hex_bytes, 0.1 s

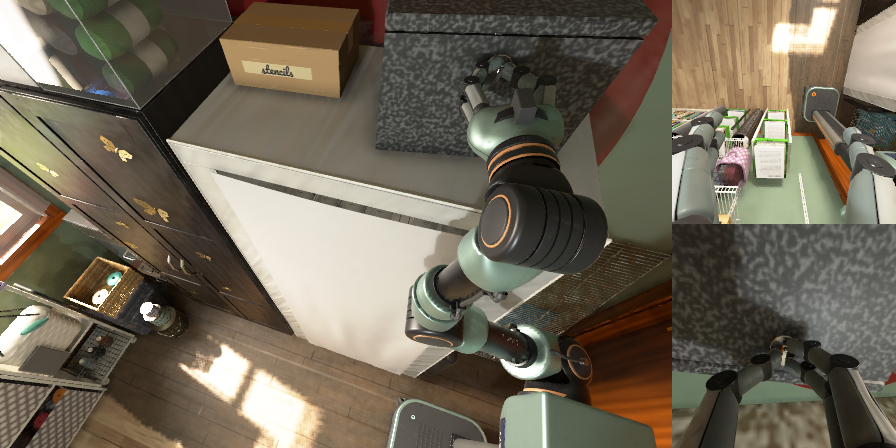R 198 228 369, 16 0 99, -97 18 16, 1, tips 0 -10 145, 12 10 147, -12 7 146. L -53 602 -512, 0 100 0, 32 0 95, 126, tips 0 75 145, 12 -74 147, -12 -74 147. Camera 2140, -4 84 54, 100 5 0

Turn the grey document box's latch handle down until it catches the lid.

8008008007FB80F7E1FFF8008008008007F07FE80080680F800800800800800800000800800800800800800800800800
